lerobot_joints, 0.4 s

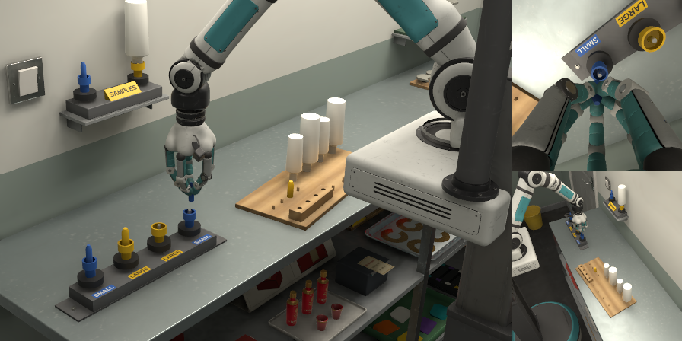R joints -26 38 105 0 38 26, 531 226 142, -1 -1 -100, 100 0 -1, 6, tips 0 -10 146, 10 -3 146, 7 9 147, -7 9 147, -10 -3 147. Torso joints 820. Base. Camera -490 1265 865, 57 -70 -42, -76 -64 4
{"j1.pos": -25.6, "j2.pos": 37.5, "j3.pos": 105.2, "j4.pos": -0.4, "j5.pos": 37.7, "j6.pos": 25.7, "grip.pos": 4, "thumb_x.pos": 0.0, "thumb_y.pos": -10.2, "thumb_z.pos": 146.4, "index_x.pos": 10.1, "index_y.pos": -3.0, "index_z.pos": 146.3, "middle_x.pos": 6.7, "middle_y.pos": 8.8, "middle_z.pos": 146.8, "ring_x.pos": -6.6, "ring_y.pos": 9.0, "ring_z.pos": 146.6, "little_x.pos": -10.1, "little_y.pos": -3.1, "little_z.pos": 146.7, "t1.pos": 819.6, "forward.pos": 0.0, "left.pos": 0.0, "turn_left.pos": 0.0}

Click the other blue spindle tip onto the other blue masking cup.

{"j1.pos": -26.0, "j2.pos": 39.5, "j3.pos": 104.5, "j4.pos": 0.0, "j5.pos": 36.1, "j6.pos": 25.8, "grip.pos": 11, "thumb_x.pos": 0.0, "thumb_y.pos": 11.2, "thumb_z.pos": 132.2, "index_x.pos": -17.7, "index_y.pos": 5.5, "index_z.pos": 124.1, "middle_x.pos": -11.6, "middle_y.pos": -16.2, "middle_z.pos": 123.5, "ring_x.pos": 10.7, "ring_y.pos": -15.1, "ring_z.pos": 123.7, "little_x.pos": 19.3, "little_y.pos": 6.4, "little_z.pos": 123.7, "t1.pos": 819.6, "forward.pos": 0.0, "left.pos": 0.0, "turn_left.pos": 0.0}
